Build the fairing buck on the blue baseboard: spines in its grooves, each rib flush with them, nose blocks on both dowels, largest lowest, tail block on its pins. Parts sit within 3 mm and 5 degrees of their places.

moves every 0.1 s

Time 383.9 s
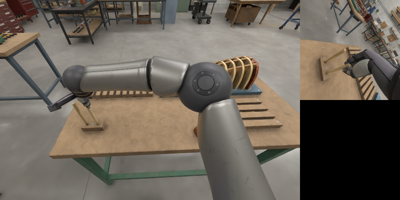C547 R436589329500600500439500579003t513531604i520550605m505545604r492534554e522534291

Ri499495498
Rr500500498
Ri499494498r500500498
hold
Rr500500498
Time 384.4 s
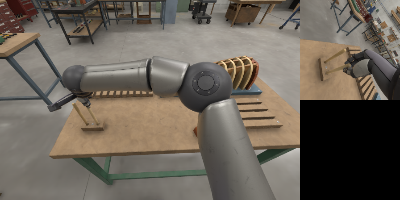C546 R436589329500600500439500579003t512532604i520550605m505544604r492534551e522534291

R500494499
R500483500t502506498r500500498
R500472500e502496498
R501465500
R511468505500503500500t501506498r500501499
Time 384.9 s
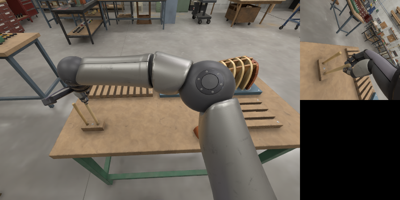C546 R436582329500600500439500579003t513531604i520550605m505544604r492534549e523533290

R530476513500507500500
R548485522500510500500
R559491526500512500500r499501499e543494500
R562493528500512500500e545497500
R562493528500513500500e543499499
